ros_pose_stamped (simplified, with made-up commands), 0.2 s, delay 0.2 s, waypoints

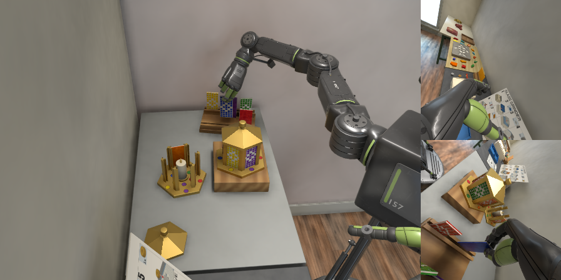R -59 -749 169, 22 -39 -90, 83 56 -4, 1, tips 15 37 124, 24 53 125, 6 53 125, -10 42 57, -22 41 51. L 456 1 478, 60 -70 -38, -71 -69 16, 96, tips 15 12 123, 21 -106 124, 4 -106 125, -13 -107 122, -28 -104 102. Base. Camera 832 53 985, -54 -54 -65, -71 71 0
right_pose: {position: {x: -0.0589, y: -0.7490, z: 0.1688}, orientation: {x: 0.453, y: 0.862, z: -0.124, w: 0.190}}
right_gripper: {position: 0.0006}
right_thumb: {thumb_x: 0.0151, thumb_y: 0.0374, thumb_z: 0.1241}
right_index: {index_x: 0.0242, index_y: 0.0526, index_z: 0.1254}
right_middle: {middle_x: 0.0065, middle_y: 0.0535, middle_z: 0.1251}
right_ring: {ring_x: -0.0098, ring_y: 0.0415, ring_z: 0.0566}
right_little: {little_x: -0.0217, little_y: 0.0408, little_z: 0.0514}
left_pose: {position: {x: 0.4563, y: 0.0008, z: 0.4776}, orientation: {x: 0.780, y: -0.282, z: 0.485, w: 0.276}}
left_gripper: {position: 0.0960}
left_thumb: {thumb_x: 0.0150, thumb_y: 0.0120, thumb_z: 0.1231}
left_index: {index_x: 0.0211, index_y: -0.1057, index_z: 0.1242}
left_middle: {middle_x: 0.0040, middle_y: -0.1062, middle_z: 0.1253}
left_ring: {ring_x: -0.0126, ring_y: -0.1069, ring_z: 0.1215}
left_little: {little_x: -0.0282, little_y: -0.1044, little_z: 0.1022}
base: {forward: 0.0000, left: 0.0000, turn_left: 0.000}

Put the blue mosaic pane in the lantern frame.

right_pose: {position: {x: -0.0349, y: -0.7615, z: 0.2082}, orientation: {x: 0.534, y: 0.821, z: -0.161, w: 0.122}}
right_gripper: {position: 0.0000}
right_thumb: {thumb_x: 0.0158, thumb_y: 0.0452, thumb_z: 0.1221}
right_index: {index_x: 0.0225, index_y: 0.0491, index_z: 0.1238}
right_middle: {middle_x: 0.0062, middle_y: 0.0497, middle_z: 0.1233}
right_ring: {ring_x: -0.0106, ring_y: 0.0422, ring_z: 0.0559}
right_little: {little_x: -0.0213, little_y: 0.0407, little_z: 0.0515}
left_pose: {position: {x: 0.4565, y: 0.0010, z: 0.4775}, orientation: {x: 0.780, y: -0.282, z: 0.485, w: 0.277}}
base: {forward: -0.0002, left: -0.0002, turn_left: 0.000}
